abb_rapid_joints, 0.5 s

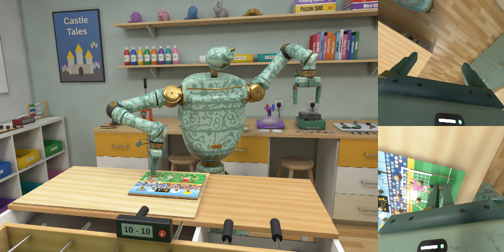R joints 38 81 -55 136 -153 99 110, 324 -366 41, 2 -15 -99, -100 -9 -1, 11. L joints 25 138 -9 117 163 -91 39, 353 415 359, 0 0 -100, 0 100 0, 110. Torso joints 245. Base. Camera 1667 -394 555, -97 15 -21, 16 99 -2
T_ROB_R: MoveAbsJ [38.0,81.4,-55.2,135.6,-152.8,99.3,110.4], vmax, fine, tool0;
T_ROB_R: g_MoveTo 10.6;
T_ROB_L: MoveAbsJ [24.9,138.4,-9.5,117.4,163.1,-91.3,38.8], vmax, fine, tool0;
T_ROB_L: g_MoveTo 110.0;
Set_torso [245.4];
Set_base [0.0,0.0,0.0];

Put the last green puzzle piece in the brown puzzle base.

T_ROB_R: MoveAbsJ [37.9,81.5,-55.1,135.7,-152.5,99.2,110.3], vmax, fine, tool0;
T_ROB_R: g_MoveTo 0.4;
T_ROB_L: MoveAbsJ [25.0,138.4,-9.5,117.4,163.2,-91.4,38.8], vmax, fine, tool0;
Set_base [0.0,-0.2,0.0];
